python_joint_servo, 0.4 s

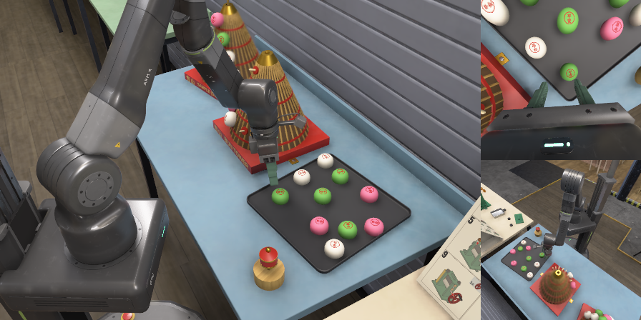R joints -49 49 104 -21 29 -115, 421 264 71, 13 -12 -98, 4 -99 12, 53. Torso joints 506. Base. Camera 434 -615 864, -8 76 -65, 100 6 -6
arm.servo_j([-0.855, 0.861, 1.807, -0.372, 0.502, -2.005])
arm.gripper.move(0.053)
torso.move(0.506)
base.move(0.000, 0.000, 0.000)

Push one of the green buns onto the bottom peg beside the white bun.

arm.servo_j([-0.703, 0.887, 1.720, 0.001, 0.540, -2.242])
